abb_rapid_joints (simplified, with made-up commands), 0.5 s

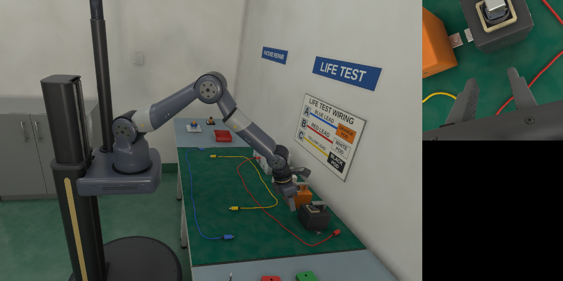R joints 23 62 62 13 34 -29, 674 -235 77, 40 -4 -91, -7 -100 1, 40. Torso joints 544. Base. Camera 184 -938 665, 19 89 -40, 98 -17 8
MoveAbsJ [23.4,62.3,61.8,13.0,33.7,-28.7], v10, fine, tool0;
g_MoveTo 40.3;
Set_torso [544.3];
Set_base [0.0,0.0,0.0];

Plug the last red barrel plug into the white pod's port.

MoveAbsJ [36.9,71.5,47.5,34.5,38.2,-60.8], v300, fine, tool0;
Set_base [0.0,-0.1,0.0];
